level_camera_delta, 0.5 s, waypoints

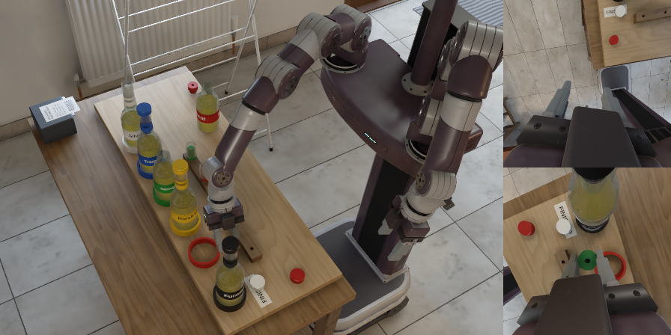R -14 1344 849, 12 94 -33, -94 0 -34, 34. L 360 1143 732, -20 98 -3, -17 -1 98, 60. Base. Camera 1478, 3 77 64, 100 -4 0

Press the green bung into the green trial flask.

R486430569500539499490 L500500500500500500500 B500500500
